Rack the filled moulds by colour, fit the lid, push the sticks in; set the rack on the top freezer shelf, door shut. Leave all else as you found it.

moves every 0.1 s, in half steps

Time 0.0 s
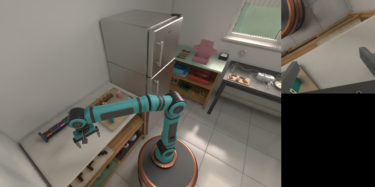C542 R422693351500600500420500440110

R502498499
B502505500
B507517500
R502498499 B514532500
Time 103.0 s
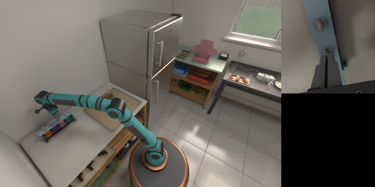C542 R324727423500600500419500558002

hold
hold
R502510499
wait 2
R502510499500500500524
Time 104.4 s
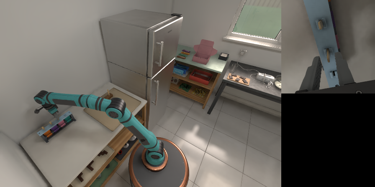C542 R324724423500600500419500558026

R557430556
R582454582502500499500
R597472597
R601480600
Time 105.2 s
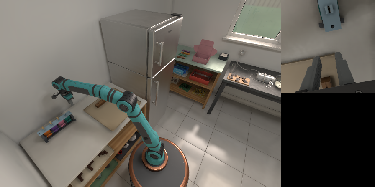C542 R351713451501600501419501558026

R603496601
R603496601
R601496600
R601496600502502499500
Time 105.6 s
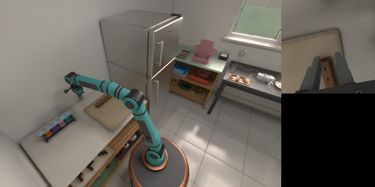C542 R367713468501600502419500558026

R601498600
R601496600504502498500
R601498602
R601496600
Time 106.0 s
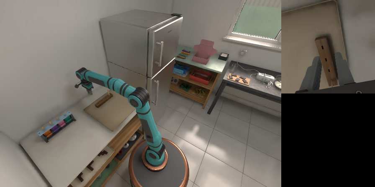C542 R384713485502600503419500559026

R601496600
R601498600502500499500
R601502600504500498500
R596512595
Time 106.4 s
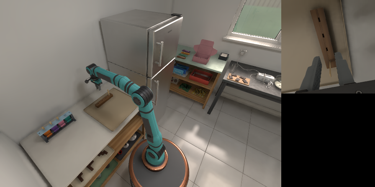C542 R400714501502600503419500559026

R589526588
R573536571
R552536549501500497500
R530526528
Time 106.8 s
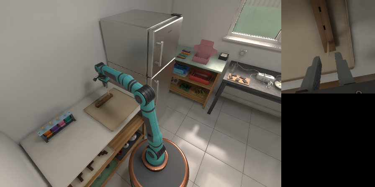C542 R413719514503600504419500559026

hold
hold
hold
hold
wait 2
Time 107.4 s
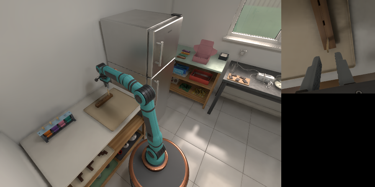C542 R414721516504600504419500559026

R501498497
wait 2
R501514497503500501500
R500530496
R500546496
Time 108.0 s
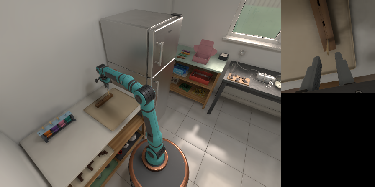C542 R414724515503600505419500559026

R501550497
R502546499
R502536499
R502522499
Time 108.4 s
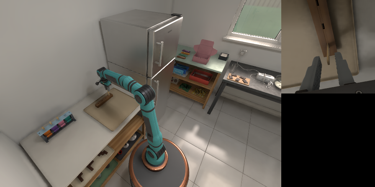C542 R414731515503600505419500559026

hold
hold
R502498499500500500474
hold
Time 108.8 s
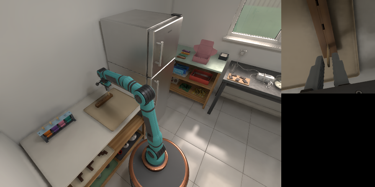C542 R414732515503600505419500559005

hold
hold
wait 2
R501480497
R501460497
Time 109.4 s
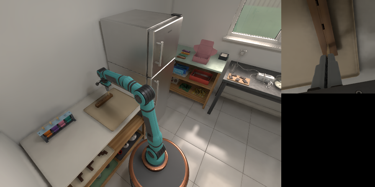C542 R414731515503600505419500559002

R500434496
R497418493
R475416474
R451424449
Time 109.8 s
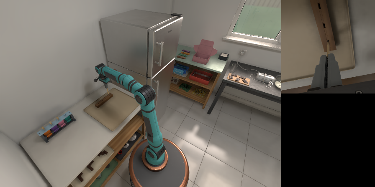C542 R412719513503600505419499559002

R426446426
R412466410498500501500
R405482404
R402486401497500503500
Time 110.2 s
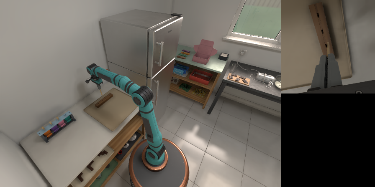C542 R397713499503600505419500559002

R402486401
R402486401497500503500
R402486401
R402486401496498502500
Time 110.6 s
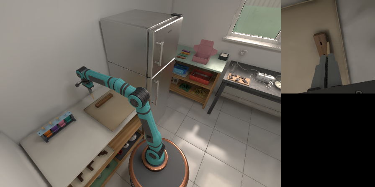C542 R381711483502600504419499559002

R405486402
R405484402496500502500
R405486402496500502500
R405486402
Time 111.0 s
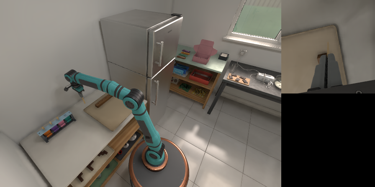C542 R364709466502600503419500559002

R403486403497500503500
R402486401497500503500
R402484401
R405486402
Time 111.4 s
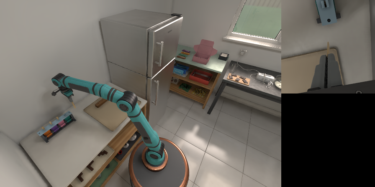C542 R348707450501600502419500559002

R409486407496500502500
R417486416
R436488434
R458492453
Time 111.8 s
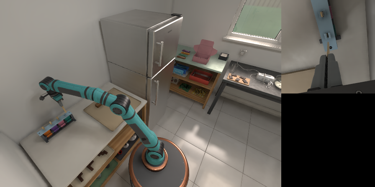C542 R334706437501600501419500559002

R478494475
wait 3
R504496500
hold
hold
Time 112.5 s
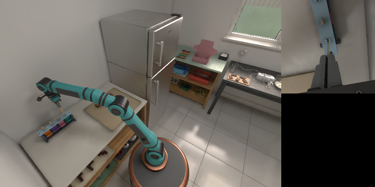C542 R332706435500600500419500559002

hold
R504496500
R505496502
hold
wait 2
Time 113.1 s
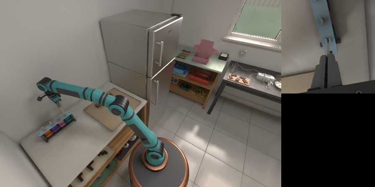C542 R332706435500600500419500559002

hold
R501504497
R500514496
R500520496498498501500
R501522497
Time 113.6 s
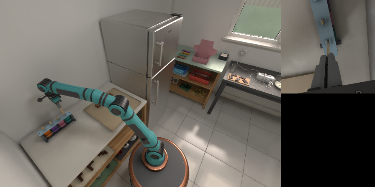C542 R332708435500600500419500558002

R504520498
R504522498501500502500
R504528498
R502538499
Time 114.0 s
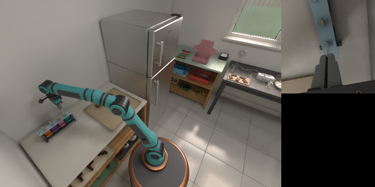C542 R332712434499600500419499558002

R500552500
R500560500
R500562500
R502562499
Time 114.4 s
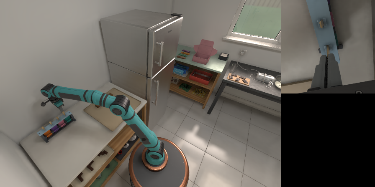C542 R332720435500600500419500558002

R502556499
R502550499
R502542499
R502534499
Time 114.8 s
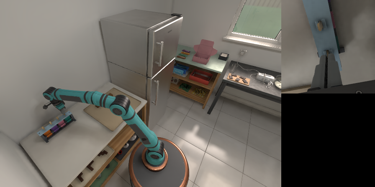C542 R332728435500600500419499558002

R502524499
hold
hold
hold
R502508499500500500524
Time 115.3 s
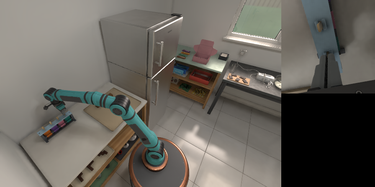C542 R332729435500600501419499558002

hold
hold
hold
R504484498
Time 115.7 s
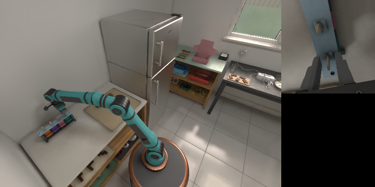C542 R332731435500600501419500558026

R502470499
R507446501500498500530
R517420504
R542414512503490501500
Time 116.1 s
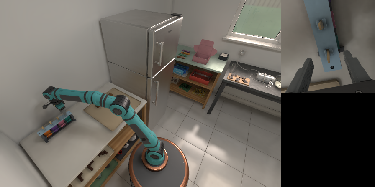C542 R333724435500600501418500558056

R578424523508482503500
R608440531511474506500
R624450538514472507500
R628454538514470507500
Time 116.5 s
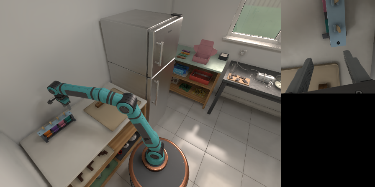C542 R347713439497600505412495547056

R627456540514470507500
R628456538516470506500
R628456538517470508500
R628456538517472508500
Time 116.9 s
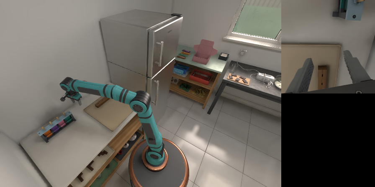C542 R368706446491599513406488530056

R628456538517472508500
R626454539516472506500
R626454539518472507500
R626454539518474507500
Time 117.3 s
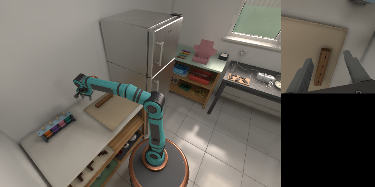C542 R388699452484597519403482513056

R627454536518474507500
R627452536518476507500
R627452536520476506500
R627452536521476508500
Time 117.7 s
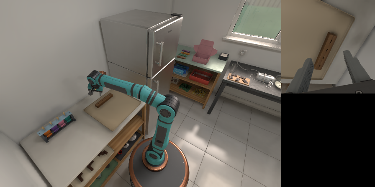C542 R409692458477594526403477496056

R627452536523478507500
R626452534523478507500
R626452534523480507500
R626452532523482507500
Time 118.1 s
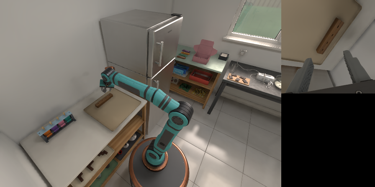C542 R430685465468589534405474480056

R627452531525484507500
R627452530525484507500
R628452527527486508500
R628450527527486508500
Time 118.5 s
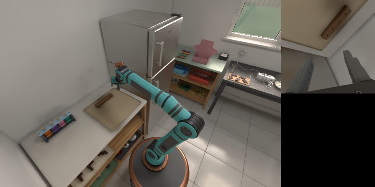C542 R451677470461582542409473468056

R628450527529488507500
R625450526529490507500
R622452523529494507500
R618454520527496506500
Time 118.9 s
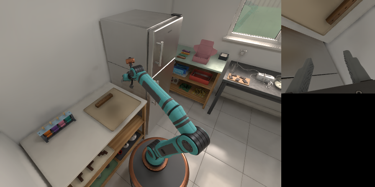C542 R471669474454572552413475457056

R611456519526498504500
R604458518526498504500
R599460516526500504500
R596462515524500505500
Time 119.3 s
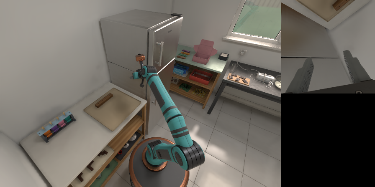C542 R489662477451562561415479452056

R593464514523502503500
R591464513521502504500
R588466512521502504500
R588466512521504504500
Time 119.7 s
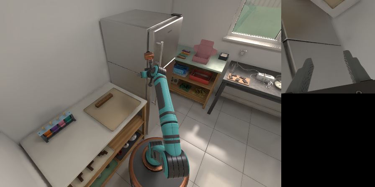C542 R504656479450553568415483450056

R590466511523504503500
R592464510523506503500
R594464509523506503500
R594464509523508503500
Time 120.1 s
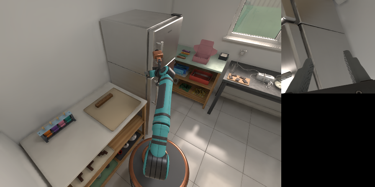C542 R519651480451542576414488450056

R595464508524508505500
R597462508524508505500
R603462505526510504500
R607460505526512504500
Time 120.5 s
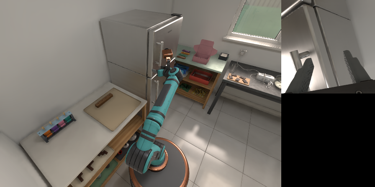C542 R534645481453530583412493453056

R611458504528512503500
R613458503528512505500
R601464501526512504500
R579472500519510505500
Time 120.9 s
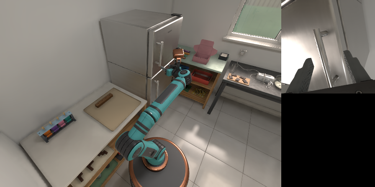C542 R552638482459515590409499459056

R548482501
R525490502505502502500
R512496501
hold
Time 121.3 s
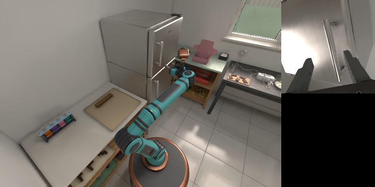C542 R558636482461510592408500461056

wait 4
R502500499
R502502499
hold
hold
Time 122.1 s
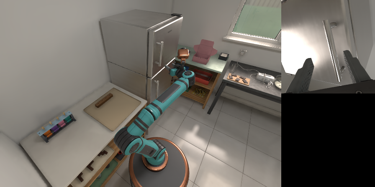C542 R558636482461510592408500461056

hold
R501498502
R493500514
R484502533
R474504560500502500500
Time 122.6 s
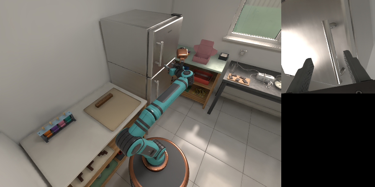C542 R556636485461510592408500461056

R463506580
R454506594
R450508601
R454508599
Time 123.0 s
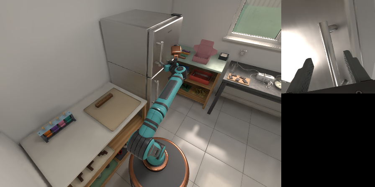C542 R548638500462510592408500462056

R462508589
R470506572
R479502553
R487502534
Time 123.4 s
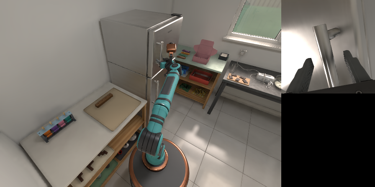C542 R543639512462510592408500462056

hold
R498498505500500500500
R502498499500500500460
R501498497500500500460
